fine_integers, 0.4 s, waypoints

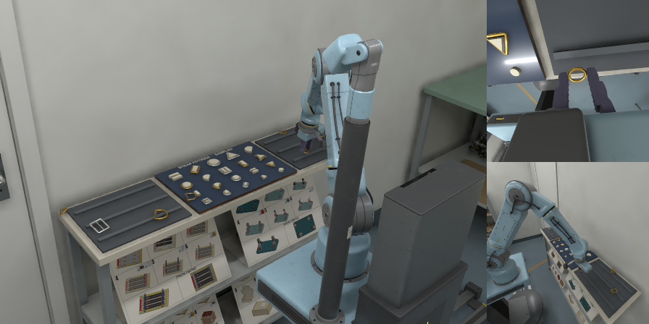R 488 -270 904, 15 0 -99, 9 -100 2, 27. Base. Camera -662 1002 1847, 65 -56 -51, -64 -77 3
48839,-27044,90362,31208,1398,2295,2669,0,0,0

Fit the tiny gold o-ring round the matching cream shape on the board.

48950,-17591,89436,31373,1131,368,1842,0,-1,0
